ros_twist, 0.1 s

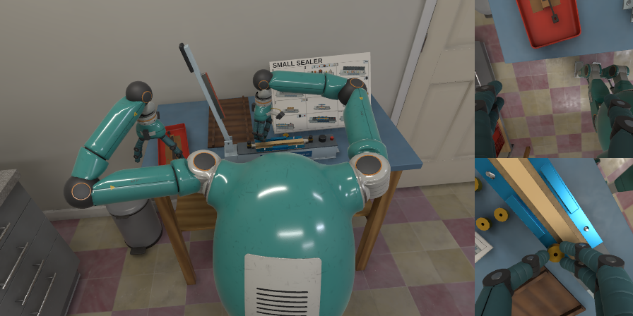R 410 73 91, 0 2 -100, -90 43 1, 12, tips 0 -14 145, 12 15 146, -12 15 146. L 183 404 173, 0 0 -100, 0 -100 0, 126, tips 0 75 145, 12 -74 147, -12 -74 147. Base. Camera -548 11 826, 74 13 -66, 11 -99 -8

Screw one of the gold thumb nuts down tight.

right_twist: {linear: {x: -0.006, y: -0.001, z: -0.001}, angular: {x: 0.01, y: 0.05, z: -2.22}}
right_gripper: {position: 0.000}
right_thumb: {thumb_x: 0.000, thumb_y: 0.000, thumb_z: 0.000}
right_index: {index_x: 0.000, index_y: 0.000, index_z: 0.000}
right_middle: {middle_x: 0.000, middle_y: 0.000, middle_z: 0.000}
left_twist: {linear: {x: 0.000, y: 0.000, z: 0.000}, angular: {x: 0.00, y: 0.00, z: 0.00}}
left_gripper: {position: 0.126}
left_thumb: {thumb_x: 0.000, thumb_y: 0.000, thumb_z: 0.000}
left_index: {index_x: 0.000, index_y: 0.000, index_z: 0.000}
left_middle: {middle_x: 0.000, middle_y: 0.000, middle_z: 0.000}
cmd_vel: {linear: {x: 0.000, y: 0.000}, angular: {z: 0.00}}
